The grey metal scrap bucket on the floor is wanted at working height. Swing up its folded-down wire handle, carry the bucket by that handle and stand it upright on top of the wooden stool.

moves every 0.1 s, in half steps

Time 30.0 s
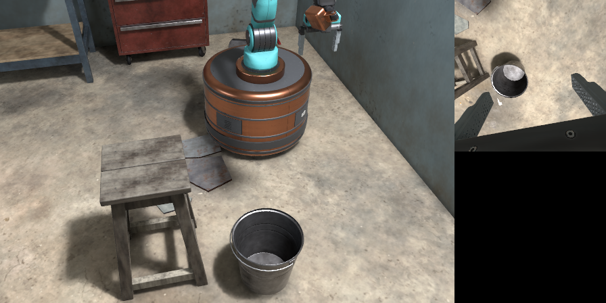C540 R575660574500600500598500521110

R500498502500500500460
R493508498498502499460
R483526492494506500460
R467552484489514497465
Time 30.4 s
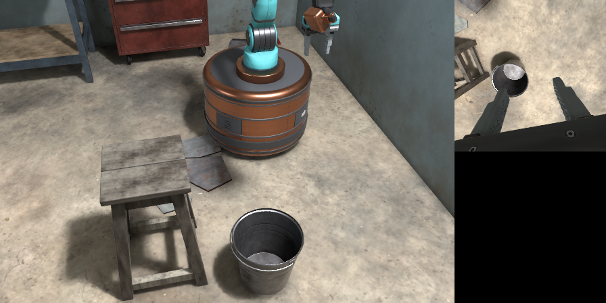C540 R574662573500600499598500519052

R453578477484520496500
R439598472478526495500
R430612468476528496500
R426618469474530494500
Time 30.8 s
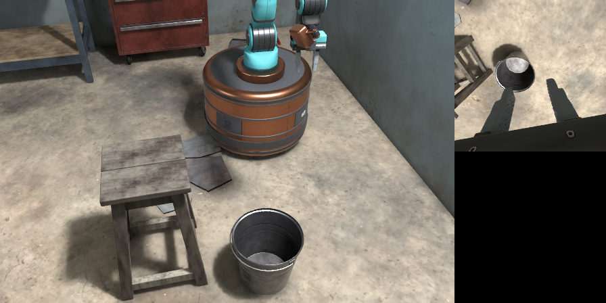C540 R565678569502599488600499506045

R422622468474530494500
R420622471474532494500
R420622471474532494500
R420624471474530494500
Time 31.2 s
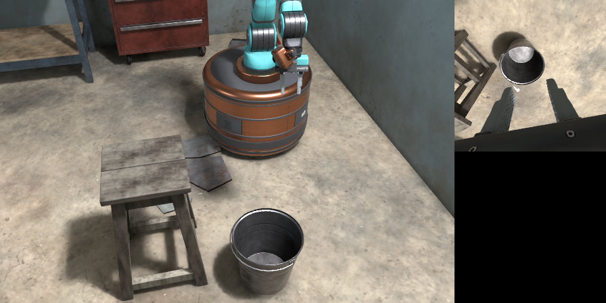C540 R553697564502597474599495489045

R420624471474530494500
R419624473474530494500
R419624475474528494500
R419624475474528494500
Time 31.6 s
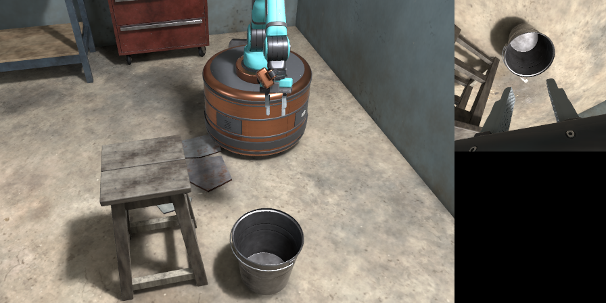C540 R540717559500592461596489475045

R421624473474526494500
R421624473474526494500
R423624472476526494500
R423624474476526494500
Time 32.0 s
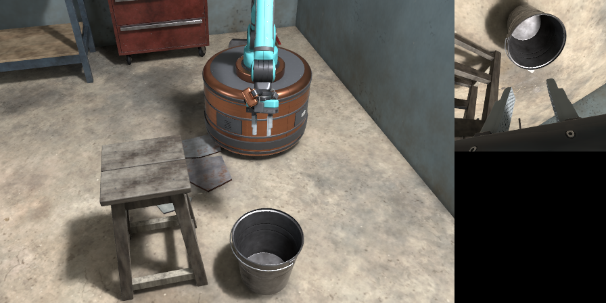C540 R528737555497586449591482464045

R425624472476524494500
R425626472476524494500
R425626472478522493500
R426628469477520491500
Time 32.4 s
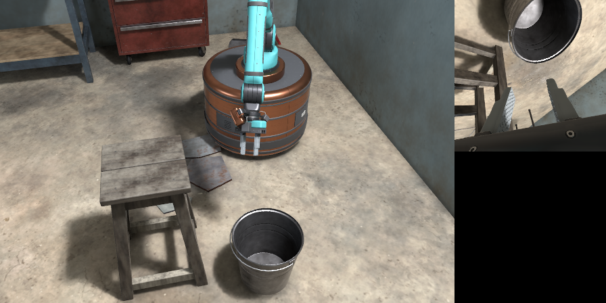C540 R516757550493580440585473455045

R432628468478518487500
R437628464478514485500
R445628462477512481500
R450630459478510479500
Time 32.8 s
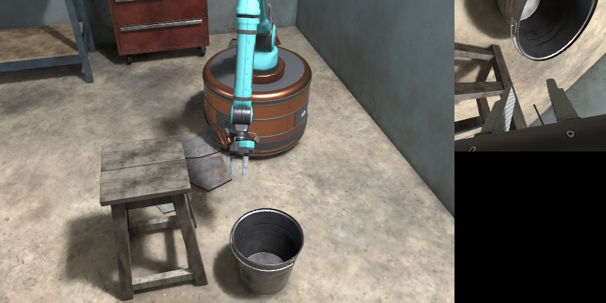C540 R507777544494572431579461452045

R458630455478508477500
R468626448480506478500
R480618445480504480500
R491598449483502484500
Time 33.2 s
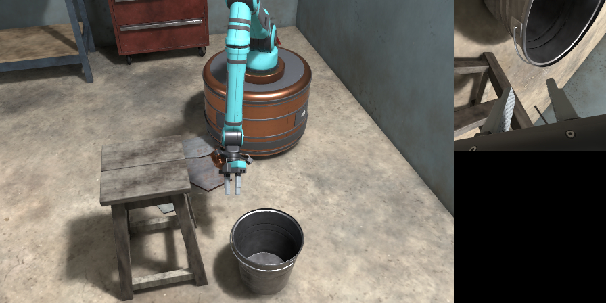C540 R501797536500565424572447455045

R501576456487500489500
R505548470
R506524482
hold
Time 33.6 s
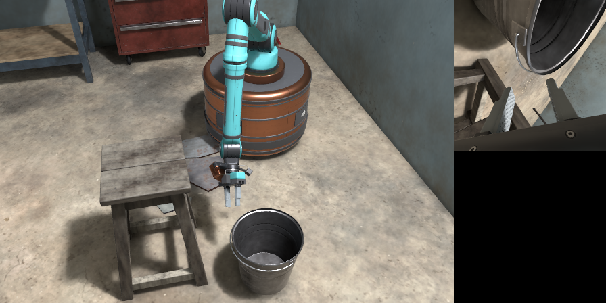C540 R502806531503562421570443457045

hold
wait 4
R500494500
hold
hold
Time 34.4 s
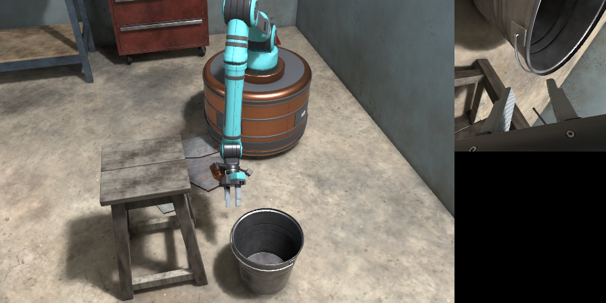C540 R502806531503562421570443457045

R500494502
hold
hold
hold
R506514490
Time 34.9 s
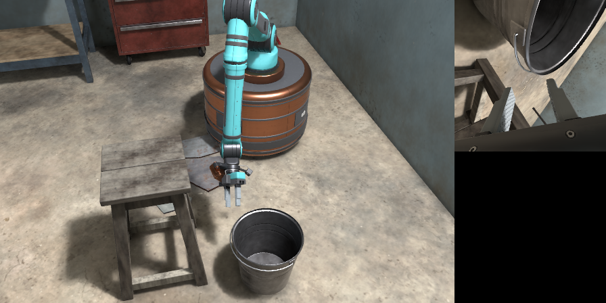C540 R502805531503562421570443457045

R511530479
R517554461500502500500
R522566449
R523570447
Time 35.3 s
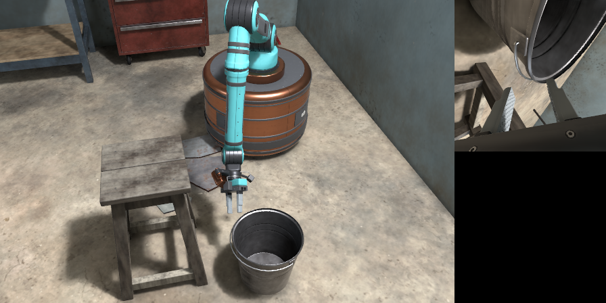C540 R504812526502562421570443457045

R522562449
R518548458
R515534469498498500500
R508510482
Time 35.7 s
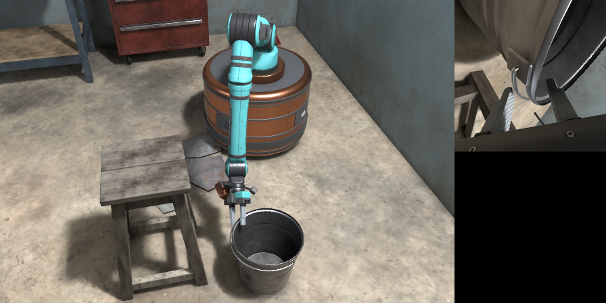C540 R507821519502562421570443457045

R500490492
R497474497500494506500
R498468500498486515500
R502462501497478521500
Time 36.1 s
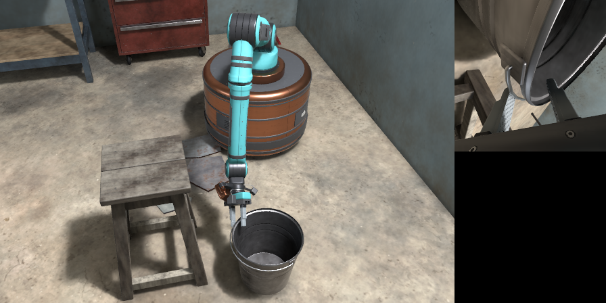C540 R507819517503561421572444459045

R507458504494470526500
R512454507495466528500
R515452511495464528500
R518456512495462530500
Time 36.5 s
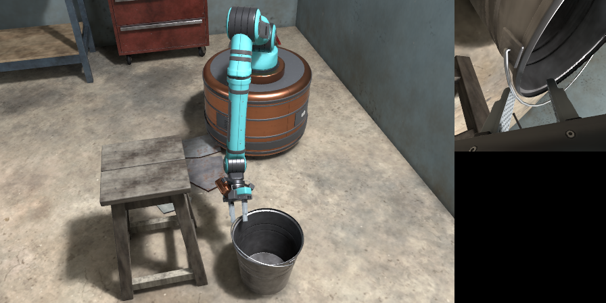C540 R508813518507560421585455474046

R520460513498462532500
R520464507501462535500
R521468501505464536500
R519470493507468537500
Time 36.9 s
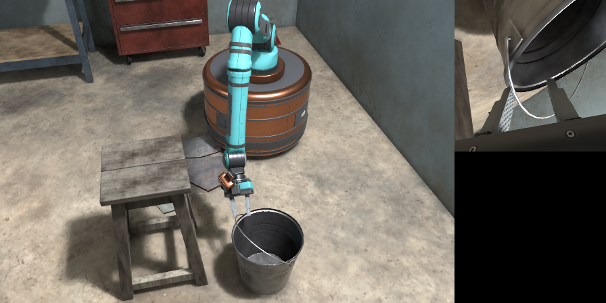C540 R511808520512562423596471492046

R518472489508470539500
R519472485510474541500
R520474480510476541500
R521472478511480543500
